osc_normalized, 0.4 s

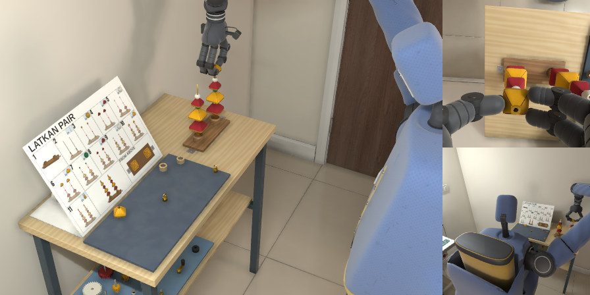R 787 -335 986, 0 1 -100, 0 100 1, 26, tips 0 -26 159, 15 23 160, -15 23 160. Base. Camera -3 1176 1945, 36 -71 -60, -89 -46 1

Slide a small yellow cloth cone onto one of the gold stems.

[0.002, 0.002, -0.110, 0.000, 0.000, 0.000, 0.70, 0.000, -0.017, 0.011, 0.000, 0.014, 0.007, 0.000, 0.013, 0.007, 0.000, 0.000, 0.000]
